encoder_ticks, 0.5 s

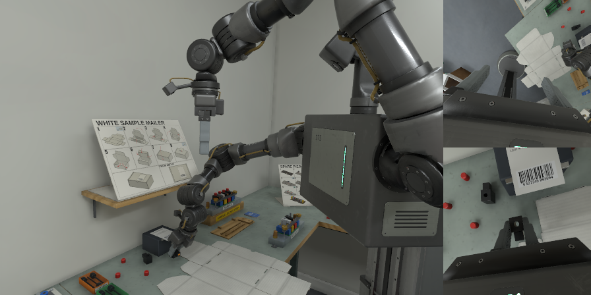R joints 72 38 -108 90 -60 -45 1, 563 -368 51, 39 -32 -86, -64 -77 -1, 24. L joints 155 -6 -135 96 -27 59 -160, 457 10 531, 0 0 -100, 0 -100 0, 110. Torso joints 847. Camera 467 640 605, -8 -99 -12, -100 8 3
2864,2480,819,3075,1360,1539,2057,24,3806,1978,513,3140,1741,2716,231,110,847

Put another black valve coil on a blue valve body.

2840,2712,777,3294,1459,1452,1981,18,3807,1977,514,3140,1741,2716,232,110,847
